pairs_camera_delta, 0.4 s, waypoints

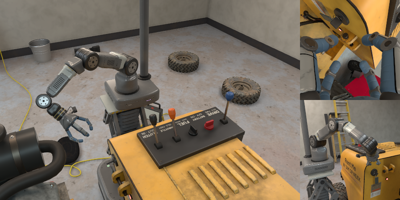R -290 154 1168, 73 65 22, 37 -10 -92, 51, tips 0 -32 123, 32 0 123, 0 32 123, -32 0 123. Camera 1870, 1 -82 -58

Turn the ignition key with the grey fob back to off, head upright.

position x=+21 y=+83 z=+24 rotation rx=-12.5 ry=-24.0 rz=-7.0 grip=+1 thumb thumb_x=+0 thumb_y=-1 thumb_z=+0 index index_x=+0 index_y=+0 index_z=+0 middle middle_x=+0 middle_y=+0 middle_z=+0 ring ring_x=+0 ring_y=+0 ring_z=+0
